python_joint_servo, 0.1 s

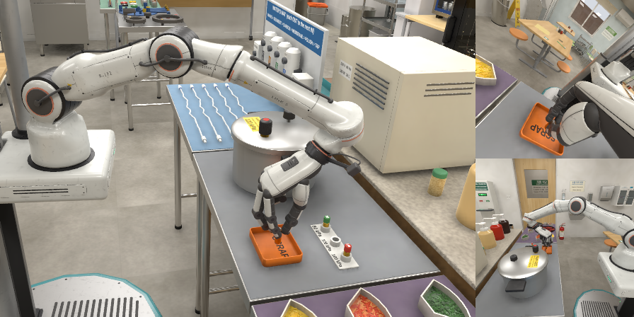R joints 21 60 53 -58 126 114, 606 -283 67, 1 0 -100, -100 -4 -1, 5, tips 21 53 177, 34 76 178, 8 82 178, -14 61 80, -31 59 72. Torso joints 521. Base. Camera 333 -1186 735, 15 87 -46, 99 -15 5
arm.servo_j([0.363, 1.050, 0.917, -1.013, 2.196, 1.992])
arm.gripper.move(0.005)
arm.move_thumb(0.021, 0.053, 0.177)
arm.move_index(0.034, 0.076, 0.178)
arm.move_middle(0.008, 0.082, 0.178)
arm.move_ring(-0.014, 0.061, 0.080)
arm.move_little(-0.031, 0.059, 0.072)
torso.move(0.521)
base.move(0.000, 0.000, 0.000)

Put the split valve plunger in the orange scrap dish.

arm.servo_j([0.364, 1.069, 0.920, -0.993, 2.166, 2.016])
arm.gripper.move(0.000)
arm.move_thumb(0.021, 0.061, 0.175)
arm.move_index(0.033, 0.071, 0.177)
arm.move_middle(0.008, 0.076, 0.175)
arm.move_ring(-0.014, 0.062, 0.079)
arm.move_little(-0.030, 0.059, 0.073)
